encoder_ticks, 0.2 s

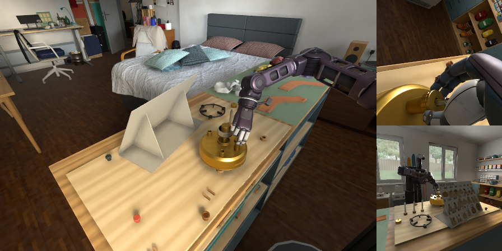R joints 105 62 -111 106 121 -50 -65, 466 -175 144, 21 0 -98, -4 100 -1, 23, tips 12 22 104, 20 58 105, 5 58 105, -8 33 51, -17 33 46. Torso joints 682. Base. Camera 518 374 573, 20 -79 -58, -97 -24 -1
3237,2751,780,3254,3422,1476,1305,23,12,22,104,20,58,105,5,58,105,-8,33,51,-17,33,46,682,0,0,2048

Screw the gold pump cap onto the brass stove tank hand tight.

3311,2778,694,3369,3178,1606,1723,8,13,37,100,19,51,103,5,50,103,-8,34,50,-17,33,45,683,0,0,2048
